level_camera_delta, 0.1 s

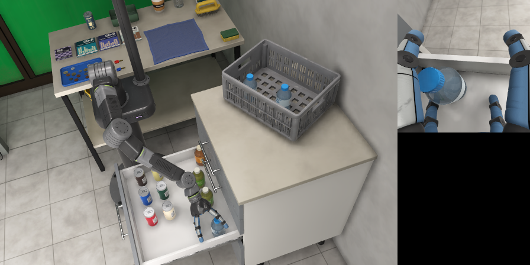R -100 1599 749, 40 64 -66, -76 63 15, 150, tips 0 -86 147, 86 0 147, 0 86 147, -86 0 147. Camera 1691, -8 77 63, 100 10 0

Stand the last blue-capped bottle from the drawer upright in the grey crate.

R501501502501500501500t500503500i497500500m500497500r503500500
